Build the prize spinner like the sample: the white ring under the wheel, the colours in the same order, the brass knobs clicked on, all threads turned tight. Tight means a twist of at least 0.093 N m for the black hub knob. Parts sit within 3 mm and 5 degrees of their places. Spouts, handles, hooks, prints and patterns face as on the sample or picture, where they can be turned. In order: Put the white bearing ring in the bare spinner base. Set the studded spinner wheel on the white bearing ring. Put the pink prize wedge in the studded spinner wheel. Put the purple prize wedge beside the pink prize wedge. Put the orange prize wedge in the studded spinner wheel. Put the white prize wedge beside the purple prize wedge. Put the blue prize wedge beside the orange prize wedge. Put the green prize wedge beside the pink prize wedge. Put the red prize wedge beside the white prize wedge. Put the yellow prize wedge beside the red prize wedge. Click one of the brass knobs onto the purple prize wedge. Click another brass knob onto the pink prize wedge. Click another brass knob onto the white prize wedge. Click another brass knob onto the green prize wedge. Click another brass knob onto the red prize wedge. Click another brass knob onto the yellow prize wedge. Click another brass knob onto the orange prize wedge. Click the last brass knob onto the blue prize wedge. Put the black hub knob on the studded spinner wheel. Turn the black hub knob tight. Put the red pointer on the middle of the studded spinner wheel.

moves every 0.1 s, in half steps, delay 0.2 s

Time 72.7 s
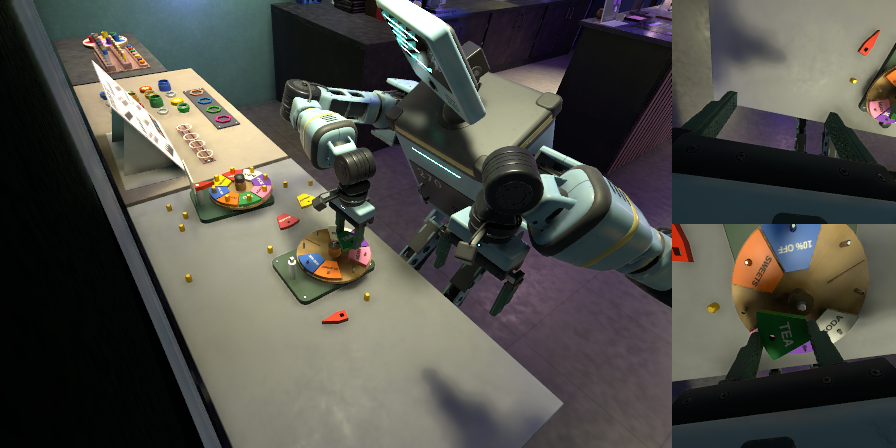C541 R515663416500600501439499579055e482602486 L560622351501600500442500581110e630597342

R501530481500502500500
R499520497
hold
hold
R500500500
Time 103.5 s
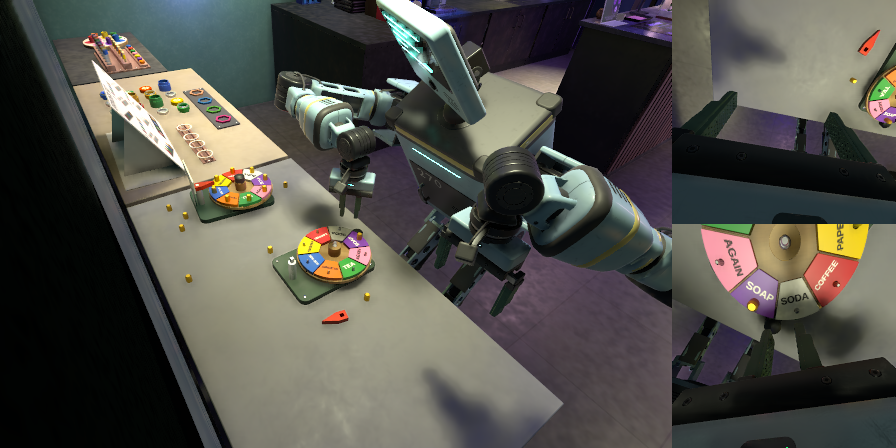C541 R511662450499600499401499516027e472604516 L559622351501600501442500581110e630597342

R434514584e503518618
R432514584e510524615
R432512584e519522614
R432514584
R432514584501500498500
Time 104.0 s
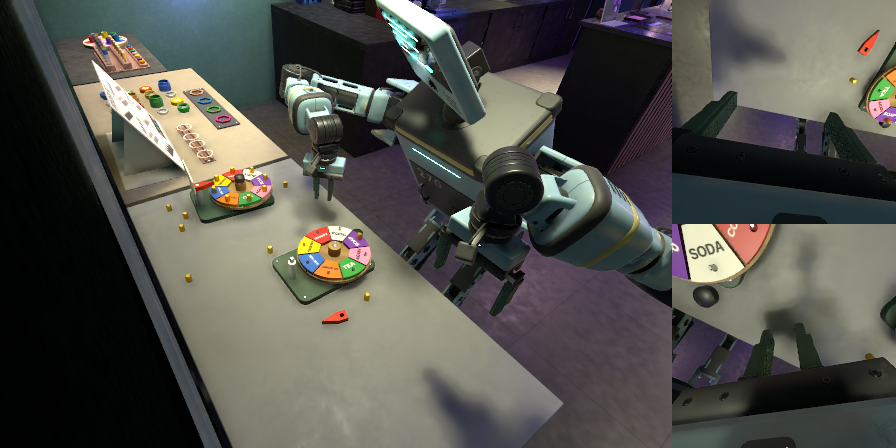C541 R493665473499600499401499516027e474609548 L560622351501600500442500581110e630597342

R433512582
R433514582
R432514584
R433514582
R440520574
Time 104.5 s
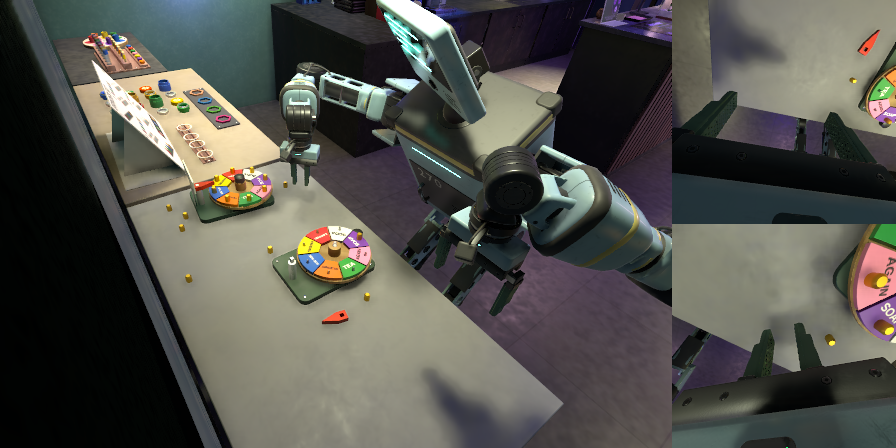C541 R475669495500600500401500516027e485616572 L560622351501600501442500581110e630597342

R449526562
R468528539
R487526517
R497516501
R498506499
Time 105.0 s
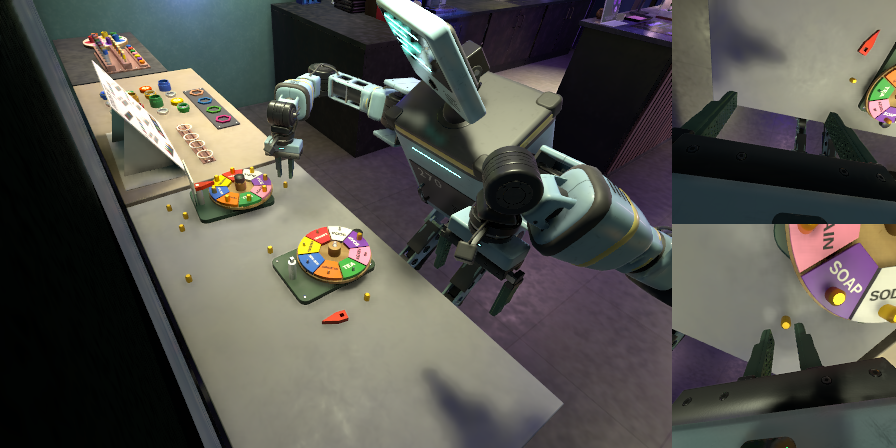C541 R464675509500600500401500516027e492619582 L560622351501600500442500581110e630597342

hold
R502500501500498500500
hold
hold
R500506500
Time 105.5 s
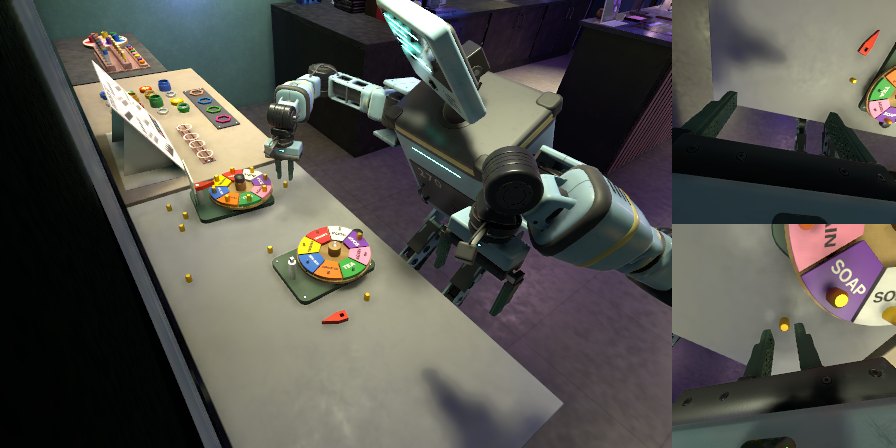C541 R464676509499600500401499515027e492620582 L560622351501600500442500581110e630597342

R500514500500502500500
R500524500
R498530499
R498526499
R500518500499500502479
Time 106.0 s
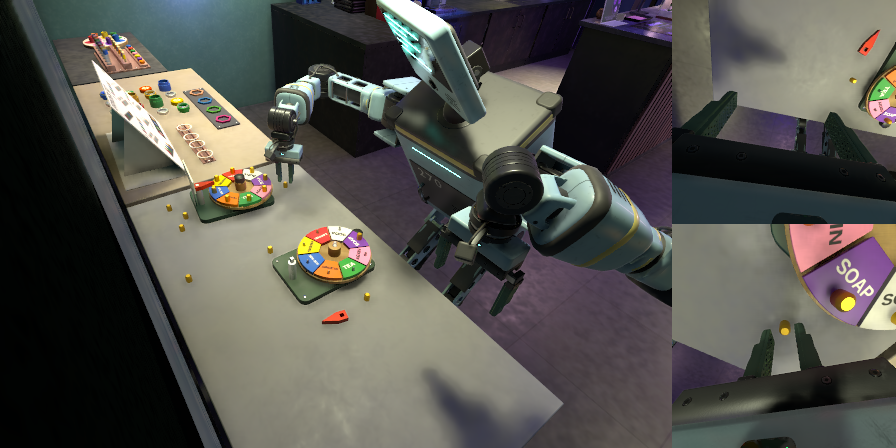C541 R464680509499600500401499516027e492620581 L560622351501600500442500581110e630597342

R500510500
R500504500500500500500
hold
hold
R503492497
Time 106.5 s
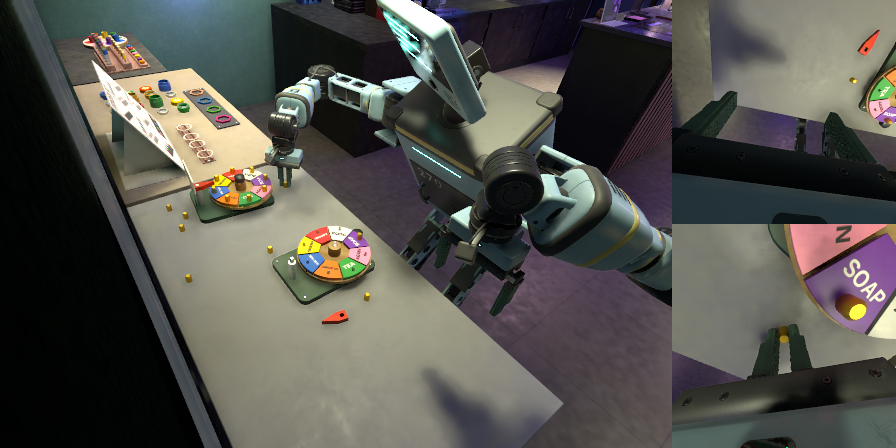C541 R464683509499600500401499516013e491621581 L560622351501600500442500581110e630597342

R507482492
R519472471e485488484
R536468449e471482468
R549474431
R557480421
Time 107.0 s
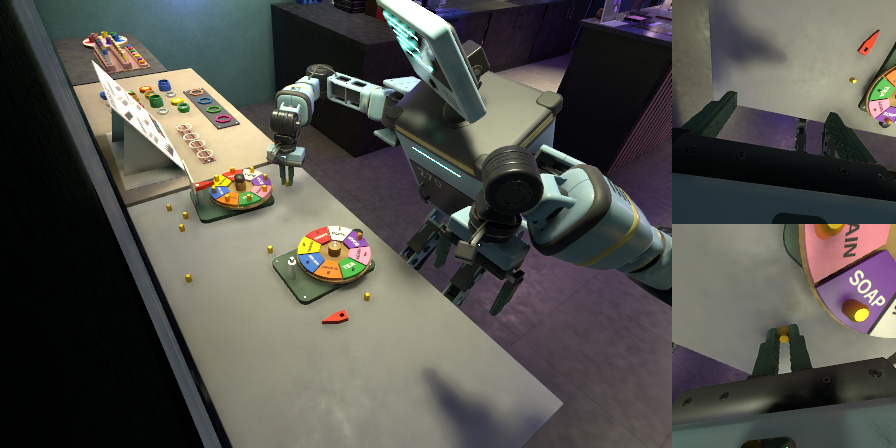C541 R468678503499600500401499516013e489619578 L560622351501600500442500581110e630597342

R559482417
R559482417
R561484416e458478414
R559484415e463474405
R559482417e469480401
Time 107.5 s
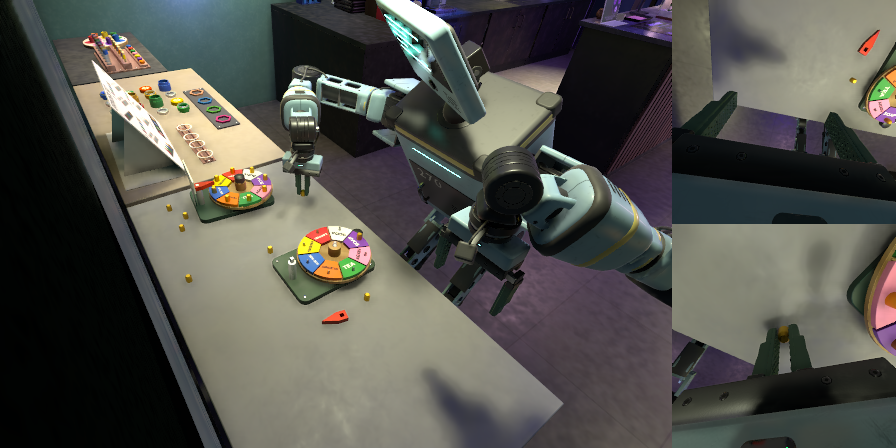C541 R484673481499600500401499516013e477615558 L560622351501600500442500581110e630597342

R559482417e476484397
R559482415e483482391
R559482415e491478394
R559484417e499478393
R559484417
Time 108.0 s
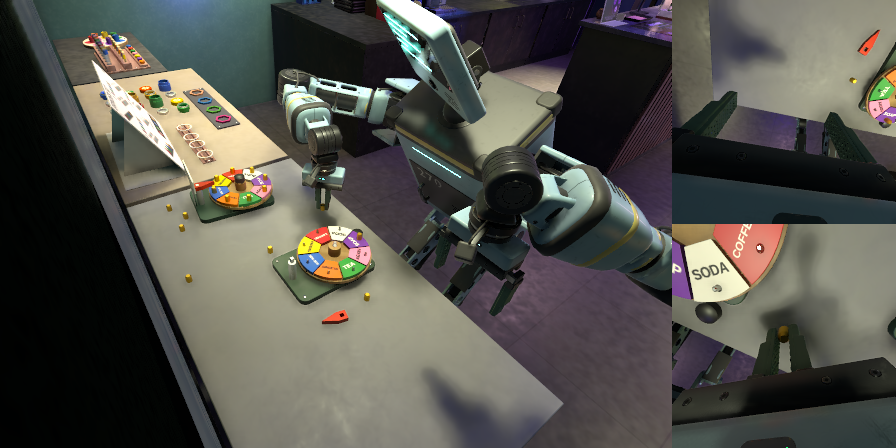C541 R500668458499600500401499516013e471609530 L560622351501600500442500581110e630597342

R557482417
R559484415
R559488415
R556496418
R551510425e534500415
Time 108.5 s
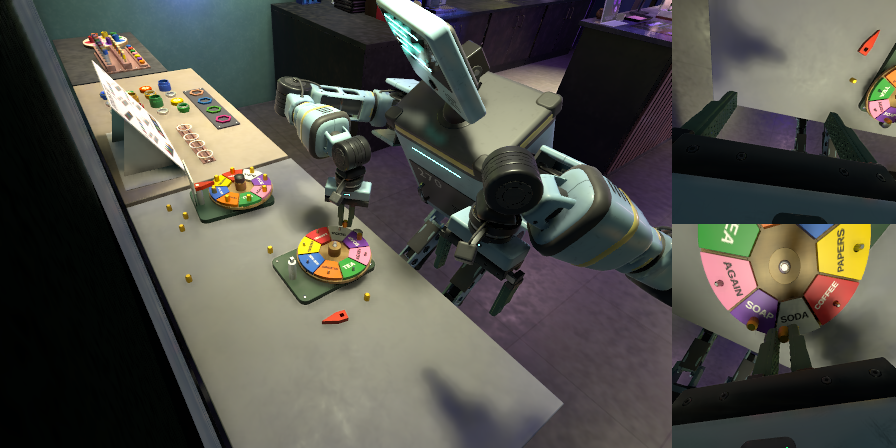C541 R516664435499600500401499516013e475605501 L560622351501600500442500581110e630597342

R545520436e534502427
R531520456
R518516475
R506510489
hold
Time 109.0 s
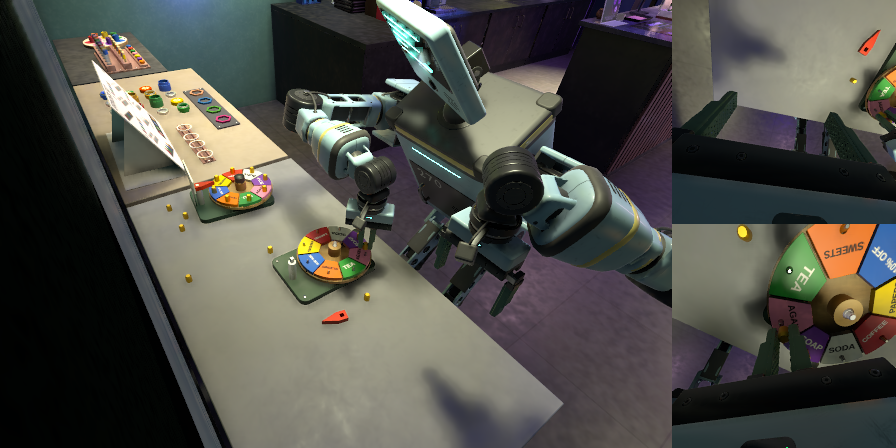C541 R526668420500600499401500516013e482606484 L560622351501600500442500581110e630597342

hold
hold
R500504500
R498508499499500502500
R500512500
R500514500
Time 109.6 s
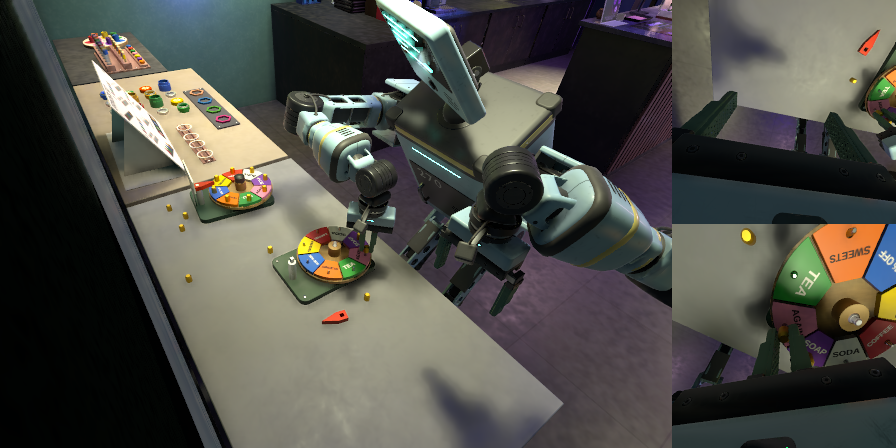C541 R526669420500600499401500516013e482607483 L560622351501600500442500581110e630597342

R500518500
R500518500
R500520500
R499524502
R499530502
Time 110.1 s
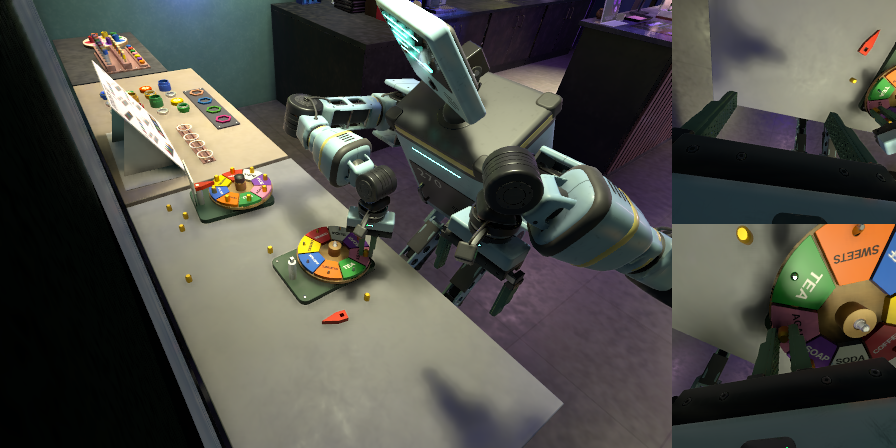C541 R526672420499600499401499516013e482609483 L560622351501600500442500581110e630597342

R499534502
R499536502
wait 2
R499524502
R499512502
R499500502
R499488502
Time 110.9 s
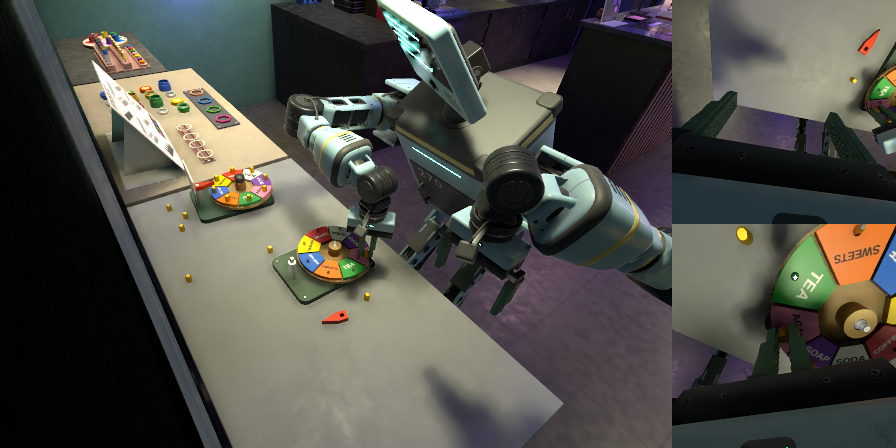C541 R526672420498600499401498516013e482609483 L560622351501600500442500581110e630597342

R500488500
hold
R500496500
hold
hold
R500502500
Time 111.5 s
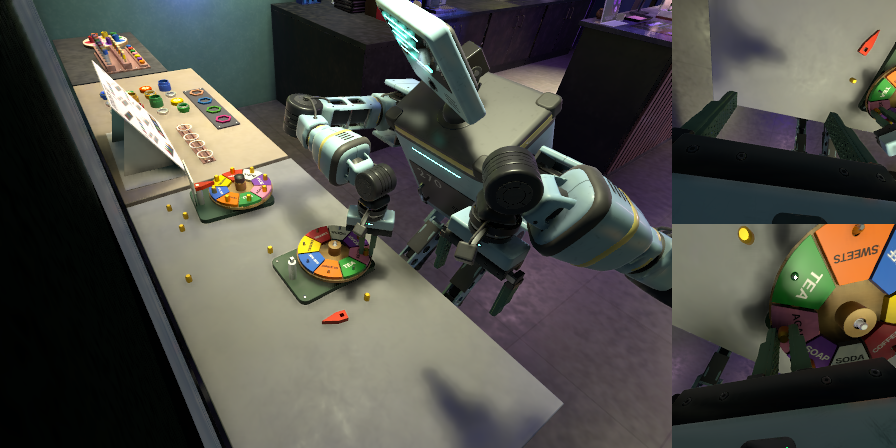C541 R526671420500600499401500516013e482609483 L560622351501600500442500581110e630597342

R500504500501500503511
R500504500
hold
R499502502500500500500
R500498500
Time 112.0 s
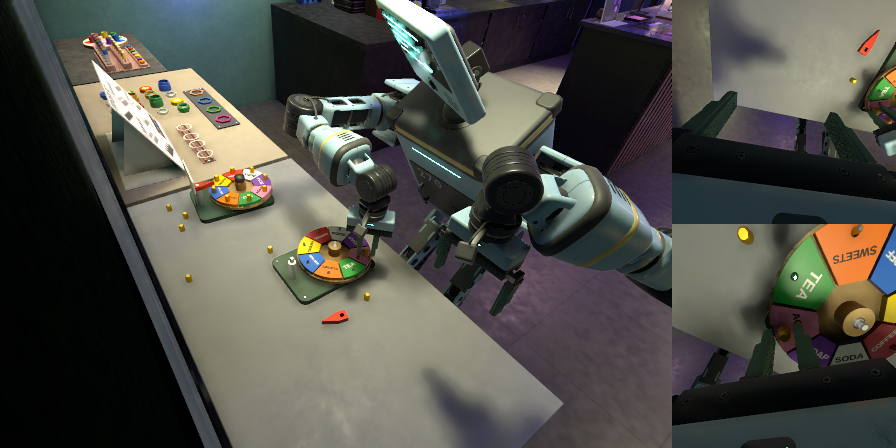C541 R526671420499600499401499516024e482609483 L560622351501600500442500581110e630597342

R500488500
R500474496
R500462477
R501462451
R501488423
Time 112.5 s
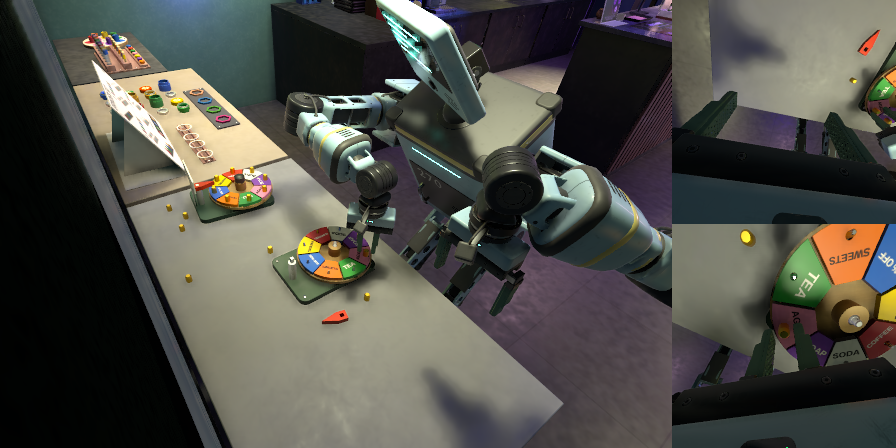C541 R526666418499600499401499516024e483606482 L560622351501600500442500581110e630597342

R502520404500498500500
R502546409
R502554426
R501546451498500499500
R500532470
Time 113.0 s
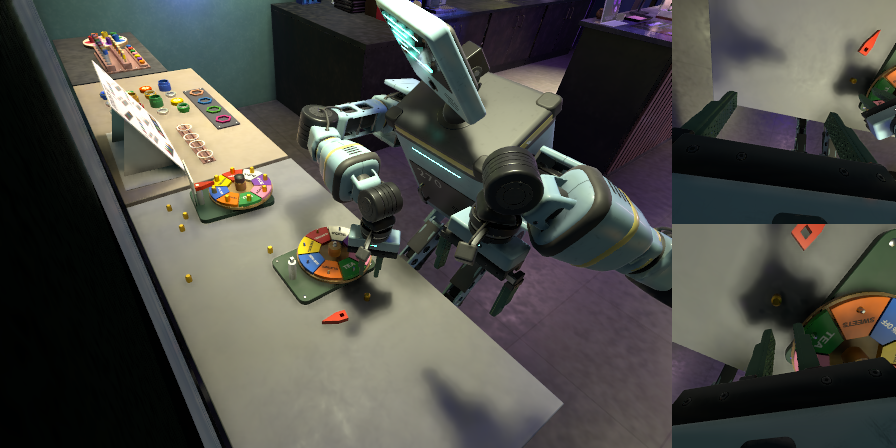C541 R527672397499600500401499515024e494612467 L560622351501600500442500581110e630597342

R499516487
R500506496500500500500
hold
hold
R499506502
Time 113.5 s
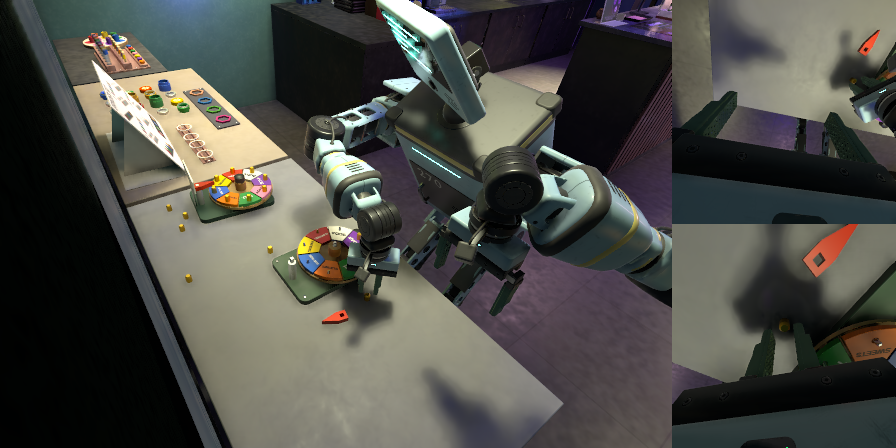C541 R527676393500600500401500515024e497615464 L560622351501600500442500581110e630597342

R499514502
R500524500
R500530500
R500526500
R500518500500500500482
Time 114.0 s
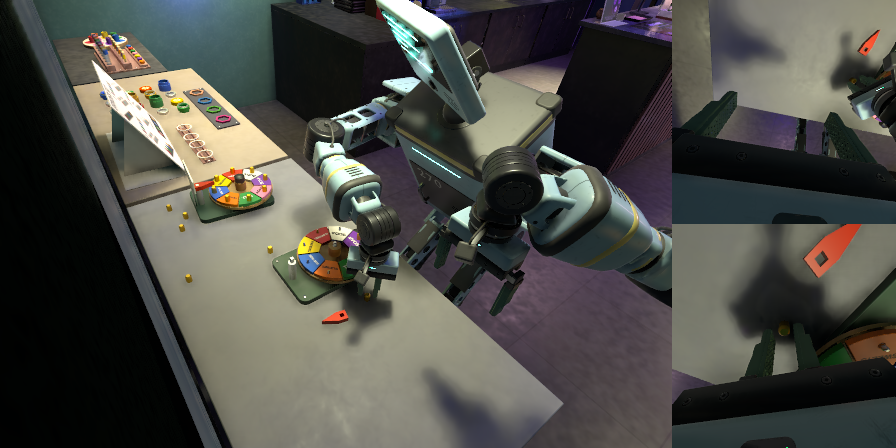C541 R527680393500600500401500515024e496617464 L560622351501600500442500581110e630597342

R500510500
hold
hold
R499492502
R498476506e496478505
R492448521
